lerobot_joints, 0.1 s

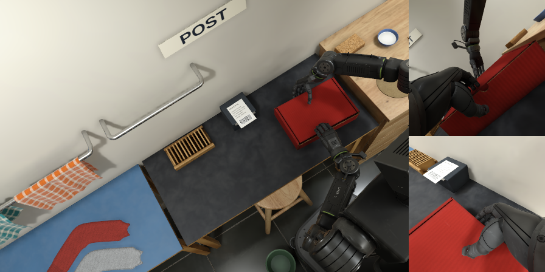R joints 47 44 -64 70 88 -53 24, 539 -211 84, -40 51 -76, 90 8 -43, 63, tips 13 2 104, 18 77 105, 3 78 105, -10 78 102, -23 77 91. L joints 6 0 -72 84 -69 -51 83, 377 -168 69, 58 -22 -78, -73 28 -62, 43, tips 13 -12 104, 18 -67 105, 4 -68 105, -10 -68 102, -23 -69 92. Torso joints 821. Base. Camera 138 340 1502, 38 -10 -92, -67 -72 -19
{"right_j1.pos": 46.6, "right_j2.pos": 43.7, "right_j3.pos": -64.0, "right_j4.pos": 70.4, "right_j5.pos": 87.8, "right_j6.pos": -53.1, "right_j7.pos": 24.5, "right_grip.pos": 79, "right_thumb_x.pos": 12.5, "right_thumb_y.pos": 1.6, "right_thumb_z.pos": 104.2, "right_index_x.pos": 18.2, "right_index_y.pos": 77.4, "right_index_z.pos": 105.0, "right_middle_x.pos": 3.5, "right_middle_y.pos": 77.7, "right_middle_z.pos": 105.2, "right_ring_x.pos": -10.2, "right_ring_y.pos": 77.6, "right_ring_z.pos": 102.0, "right_little_x.pos": -23.3, "right_little_y.pos": 76.7, "right_little_z.pos": 90.6, "left_j1.pos": 6.3, "left_j2.pos": 0.4, "left_j3.pos": -72.1, "left_j4.pos": 84.4, "left_j5.pos": -68.6, "left_j6.pos": -50.7, "left_j7.pos": 83.3, "left_grip.pos": 53, "left_thumb_x.pos": 12.5, "left_thumb_y.pos": -11.6, "left_thumb_z.pos": 104.4, "left_index_x.pos": 17.6, "left_index_y.pos": -66.8, "left_index_z.pos": 105.3, "left_middle_x.pos": 3.8, "left_middle_y.pos": -67.7, "left_middle_z.pos": 105.2, "left_ring_x.pos": -10.2, "left_ring_y.pos": -67.6, "left_ring_z.pos": 102.1, "left_little_x.pos": -23.4, "left_little_y.pos": -69.2, "left_little_z.pos": 91.7, "t1.pos": 820.8, "forward.pos": 0.0, "left.pos": 0.0, "turn_left.pos": 0.0}

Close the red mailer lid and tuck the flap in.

{"right_j1.pos": 46.6, "right_j2.pos": 43.7, "right_j3.pos": -64.0, "right_j4.pos": 70.5, "right_j5.pos": 87.8, "right_j6.pos": -53.1, "right_j7.pos": 24.5, "right_grip.pos": 77, "right_thumb_x.pos": 12.6, "right_thumb_y.pos": 1.4, "right_thumb_z.pos": 104.1, "right_index_x.pos": 18.3, "right_index_y.pos": 74.5, "right_index_z.pos": 105.3, "right_middle_x.pos": 3.5, "right_middle_y.pos": 77.6, "right_middle_z.pos": 105.2, "right_ring_x.pos": -10.3, "right_ring_y.pos": 77.4, "right_ring_z.pos": 102.0, "right_little_x.pos": -23.3, "right_little_y.pos": 76.9, "right_little_z.pos": 90.6, "left_j1.pos": 6.3, "left_j2.pos": 0.2, "left_j3.pos": -72.2, "left_j4.pos": 83.2, "left_j5.pos": -69.2, "left_j6.pos": -50.4, "left_j7.pos": 84.5, "left_grip.pos": 52, "left_thumb_x.pos": 12.4, "left_thumb_y.pos": -11.5, "left_thumb_z.pos": 104.4, "left_index_x.pos": 17.0, "left_index_y.pos": -66.0, "left_index_z.pos": 105.3, "left_middle_x.pos": 3.3, "left_middle_y.pos": -65.2, "left_middle_z.pos": 104.8, "left_ring_x.pos": -10.2, "left_ring_y.pos": -67.4, "left_ring_z.pos": 102.0, "left_little_x.pos": -23.4, "left_little_y.pos": -70.1, "left_little_z.pos": 91.6, "t1.pos": 820.7, "forward.pos": 0.0, "left.pos": 0.0, "turn_left.pos": 0.0}
